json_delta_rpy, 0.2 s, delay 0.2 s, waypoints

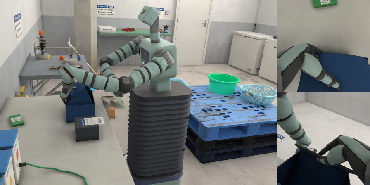R 455 187 186, 87 48 -10, 12 -1 99, 0, tips 14 33 104, 17 45 106, 6 38 52. L 604 216 135, -38 -75 -53, -54 -29 79, 62, tips 12 11 103, 16 -91 103, 5 -36 62. Base. Camera 622 1556 668, -28 -89 -36, -96 28 6

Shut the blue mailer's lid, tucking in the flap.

{"right": {"position": {"x": 4.1, "y": 0.9, "z": -5.1}, "rotation": {"roll": -0.3, "pitch": 0.1, "yaw": -0.1}, "thumb": {"thumb_x": 1.7, "thumb_y": 11.8, "thumb_z": -3.9}, "index": {"index_x": -0.6, "index_y": -13.5, "index_z": -4.9}, "middle": {"middle_x": 0.0, "middle_y": -0.6, "middle_z": 0.4}}, "left": {"position": {"x": -1.7, "y": -1.0, "z": -1.0}, "rotation": {"roll": -0.2, "pitch": 0.6, "yaw": 0.1}, "grip": 0.58, "thumb": {"thumb_x": 0.1, "thumb_y": -0.6, "thumb_z": 0.3}, "index": {"index_x": -5.5, "index_y": 9.6, "index_z": 2.4}, "middle": {"middle_x": 0.0, "middle_y": -0.6, "middle_z": 0.6}}, "base": {"forward": 0.0, "left": 0.1, "turn_left": 0.1}}
